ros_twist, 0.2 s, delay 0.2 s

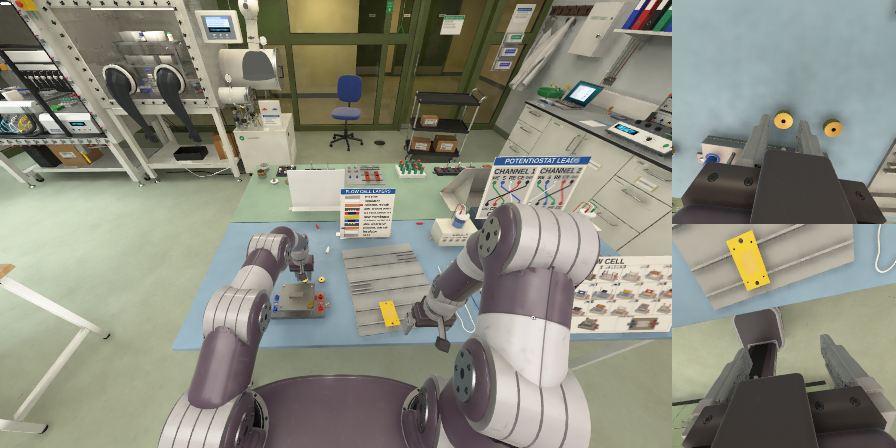R 289 -262 186, 1 0 -100, 0 -100 0, 94. L 568 130 39, 1 0 -100, 1 -100 0, 38. Base. Camera 26 -1 868, 72 -1 -69, -1 -100 0

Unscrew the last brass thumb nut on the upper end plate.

right_twist: {linear: {x: 0.000, y: 0.000, z: 0.000}, angular: {x: 0.00, y: 0.00, z: 0.00}}
right_gripper: {position: 0.094}
left_twist: {linear: {x: -0.038, y: -0.011, z: 0.186}, angular: {x: 0.01, y: 0.02, z: -0.40}}
left_gripper: {position: 0.038}
cmd_vel: {linear: {x: 0.000, y: 0.000}, angular: {z: 0.00}}
